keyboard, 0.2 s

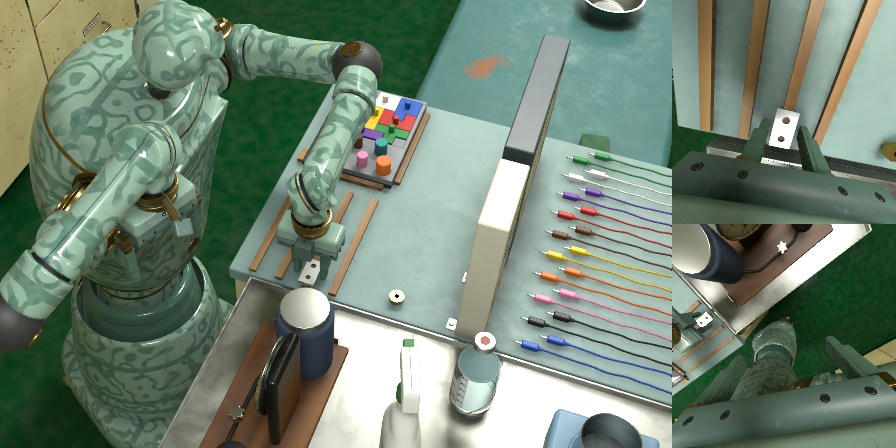R -233 1092 892, 0 100 0, -68 0 -74, 110. L -15 1338 1056, 0 100 1, 94 0 -33, 39. Base. Camera 1359, 2 75 66, 100 -2 0

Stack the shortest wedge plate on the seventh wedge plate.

L> a1 f1 x39
